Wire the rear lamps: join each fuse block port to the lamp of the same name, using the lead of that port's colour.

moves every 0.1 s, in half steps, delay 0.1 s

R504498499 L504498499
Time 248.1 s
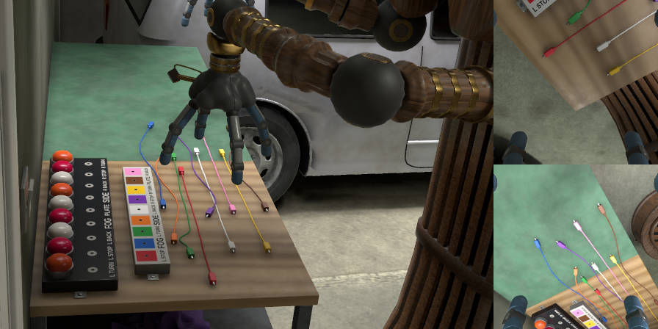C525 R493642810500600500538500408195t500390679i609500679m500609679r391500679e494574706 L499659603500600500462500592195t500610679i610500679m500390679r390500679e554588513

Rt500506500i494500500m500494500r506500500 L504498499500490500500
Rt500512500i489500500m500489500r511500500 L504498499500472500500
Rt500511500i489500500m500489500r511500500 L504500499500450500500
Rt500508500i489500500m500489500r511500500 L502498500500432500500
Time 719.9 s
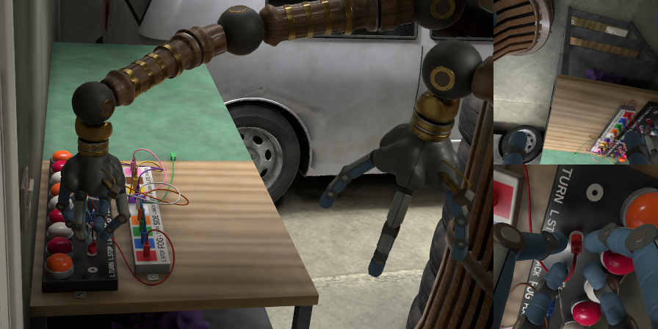C525 R438703589500600500403500523026t500477677i523500676m500523676r476500676e507610665 L571643511491598519465515407195t500610679i610500679m500390679r390500679e670571451

hold
Ri502500501
hold
hold
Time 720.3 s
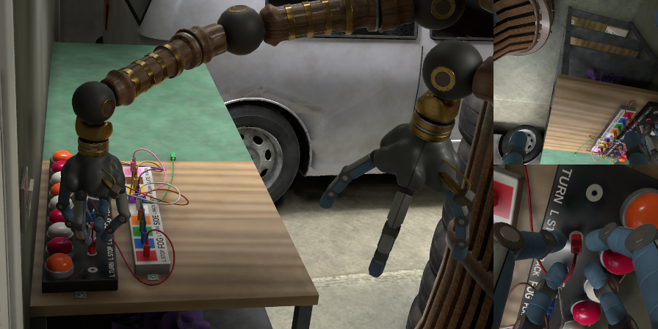C525 R438703589500600500403500523035t500472679i528500679m500528679r473500678e507610666 L571643512491598519465515407195t500610679i610500679m500390679r390500679e670571451

R501498504
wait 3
R502500501t500505500i495500500m500494500r505500500
R504500501t500511500i489500500m500489500r510500500
R504500501t500512500i488500500m500488500r511500500
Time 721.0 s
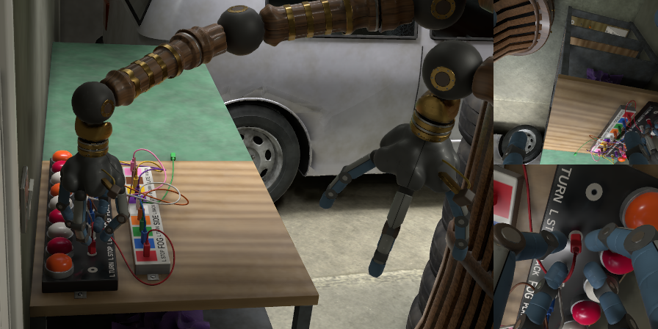C525 R439703589500600500403500523026t500477679i524500679m500523679r476500679e507610666 L571643512491598519465515407195t500610679i610500679m500390679r390500679e670571451

R502502501t500511500i488500500r511500500
Rt500507496i489500494m500488494r511500495
R503502503t500502500i498500500m500497500r502500500
R503504503t500503499i495500498m500496498r504500498
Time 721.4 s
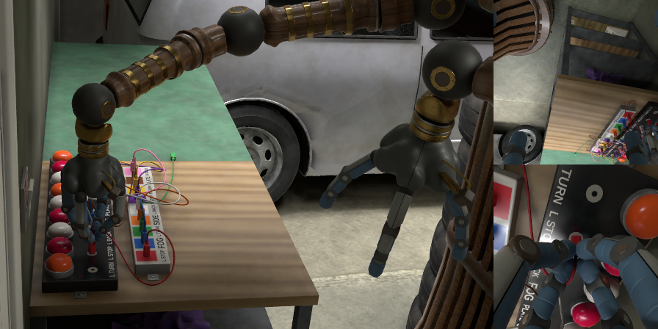C525 R439704589500600500403500523005t500487677i512500677m500512677r487500677e507610665 L571643511491598519465515407195t500610679i610500679m500390679r390500679e670571451

R503506503t500511494i484500491m500485491r516500491
R502506501t500499500i499500500m500499500r500500501
R502508501t500502499i496500498m500495498r504500498
R503510503e504500489
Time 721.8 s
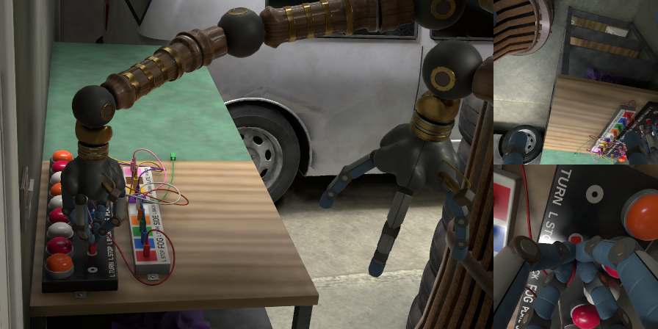C525 R438705589500600500403500523002t500489677i510500677m500511677r489500677e508611665 L571643512491598519465515407195t500610679i610500679m500390679r390500679e670571451

R503512503
Ri496500498
hold
hold
R503506503t500500499i499500499m500499499r502501499
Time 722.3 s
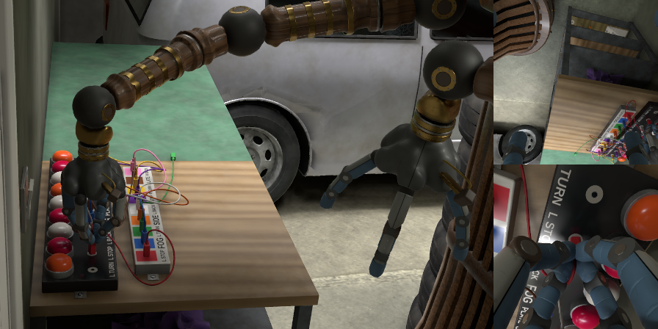C525 R438705589500600500403500523001t500489677i510500677m500510677r489499677e507610664 L571643512491598519465515407195t500610679i610500679m500390679r390500679e670571451

R503502503t500491501i509500501m500509501r492501501
R502498501t500484501i520500502m500520502r481501502
R502496501t500479501i523500502m500523502r478501502
R503492503t500485501i517500502m500517502r480500502
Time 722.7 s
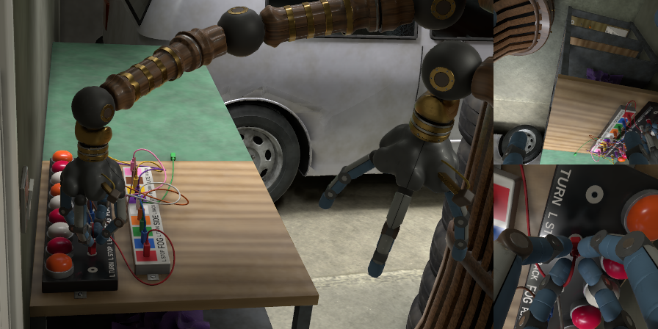C525 R438705589500600500403500523032t500474678i525500678m500525678r475500678e507610665 L570643511491598519465515407195t500610679i610500679m500390679r390500679e670571451

R503490503r485500501
R503492503r490500501
R502492501m500501500
hold
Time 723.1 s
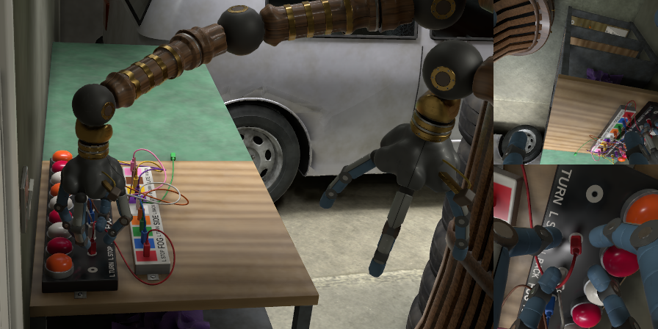C525 R439704589500600500403500523048t500466679i534500679m500534679r461500679e507610665 L571643512491598519465515407195t500610679i610500679m500390679r390500679e670571451

Rr500501500
Rr502501500
R503498503r503501500
R503496503498498500500r504500500
R503490503498490500500r504500500
